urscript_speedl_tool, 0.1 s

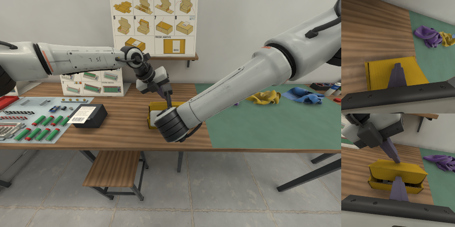R 4 345 368, 0 62 79, 100 0 0, 0. L -10 336 466, 45 85 29, 88 -47 -1, 0. Base. Head 0 43. Camera 451, 0 68 73, 100 0 0

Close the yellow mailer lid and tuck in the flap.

speedl(in_tool([-0.031, 0.003, 0.000, 0.03, 0.01, -0.01]), a=5) # right
rq_move(255) # right
speedl(in_tool([-0.017, -0.005, 0.008, 0.00, 0.00, 0.00]), a=5) # left
rq_move(255) # left
set_base([0.000, 0.000, 0.00])
set_head([0.00, 0.00])
